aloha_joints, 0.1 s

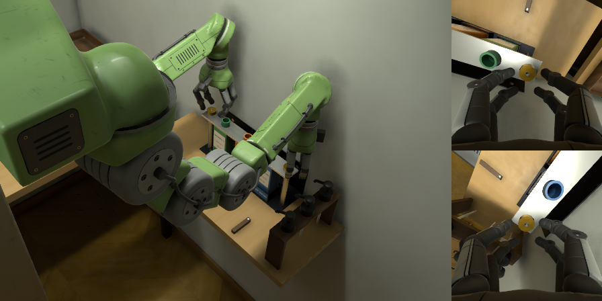R joints -7 30 13 63 130 134 99, 608 -134 160, 0 0 -100, 78 62 0, 42, tips 18 -30 146, 18 28 147, -18 23 147, -18 -22 147. L joints -1 28 18 58 133 130 62, 616 185 157, 1 0 -100, -31 95 0, 42, tips 19 30 146, 18 -28 147, -18 -23 147, -18 21 146. Torso joints 844. Base. Camera -161 -617 1089, 51 49 -71, 73 -69 5
[-0.026, 0.494, 0.310, 1.014, 2.316, 2.272, 1.084, 0.33, 0.019, 0.030, 0.146, 0.018, -0.028, 0.147, -0.018, -0.023, 0.147, -0.018, 0.021, 0.146, -0.121, 0.520, 0.229, 1.098, 2.277, 2.332, 1.725, 0.33, 0.018, -0.030, 0.146, 0.018, 0.028, 0.147, -0.018, 0.023, 0.147, -0.018, -0.022, 0.147, 0.844, 0.000, 0.000, 0.000]

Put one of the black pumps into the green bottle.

[-0.026, 0.486, 0.337, 1.020, 2.288, 2.315, 1.056, 0.29, 0.019, 0.027, 0.146, 0.018, -0.026, 0.147, -0.018, -0.025, 0.147, -0.018, 0.025, 0.147, -0.119, 0.511, 0.258, 1.104, 2.242, 2.382, 1.688, 0.29, 0.018, -0.026, 0.147, 0.018, 0.027, 0.146, -0.018, 0.025, 0.147, -0.018, -0.025, 0.147, 0.844, 0.000, 0.000, 0.000]
